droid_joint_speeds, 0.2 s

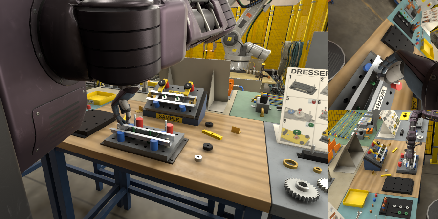R joints 102 29 -123 109 88 -41 10, 433 -30 85, -10 -26 -96, 33 90 -28, 9, tips 12 29 104, 19 50 106, 5 50 105, -8 34 55, -18 33 50. Torso joints 702. Base. Camera -182 -252 366, 93 13 -34, 14 -99 2

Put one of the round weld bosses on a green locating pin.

[0.06, 0.13, 0.02, 0.08, 0.10, -0.03, -0.17, 0.70, -0.001, -0.050, 0.000, 0.009, 0.046, -0.005, 0.000, 0.053, 0.000, 0.000, 0.000, 0.000, 0.000, 0.000, 0.000, 0.000, 0.000, 0.000, 0.00]
